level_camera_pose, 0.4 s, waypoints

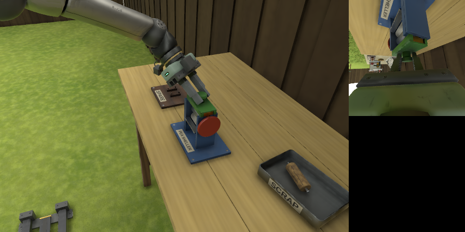R 75 382 603, 60 67 -43, 59 -1 80, 28. Base. Camera 544, 0 60 80, 100 1 0
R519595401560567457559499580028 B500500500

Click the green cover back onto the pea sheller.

R519595401558570458559500581019 B500501500
